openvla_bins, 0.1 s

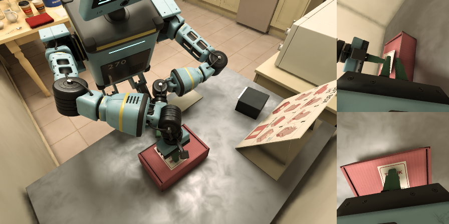R 27 174 723, 10 72 68, -79 48 -39, 0. L -41 91 782, -2 93 -37, -19 36 91, 13. Base. Camera 1555, -3 -64 -77

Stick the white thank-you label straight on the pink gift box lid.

128 128 128 128 128 128 0 127 133 137 128 128 128 19 128 128 128
